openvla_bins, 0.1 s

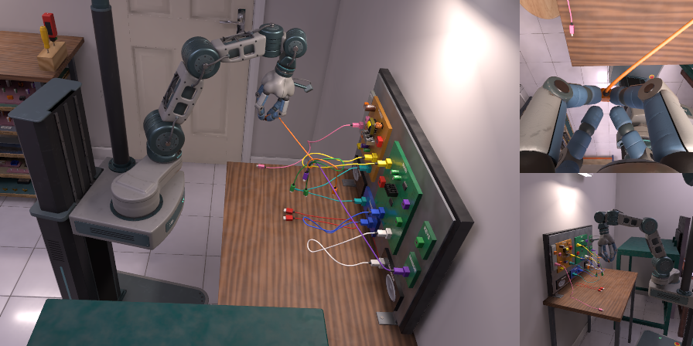R 22 -196 1454, -32 73 61, -68 27 -68, 19, tips 0 -19 156, 17 0 156, 0 20 157, -19 0 158. Base. Camera 1068, 9 -78 -62

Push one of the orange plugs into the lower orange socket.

127 126 129 127 129 128 7 128 128 128 128 128 128 128 128 128 128 128 128 128 128 128
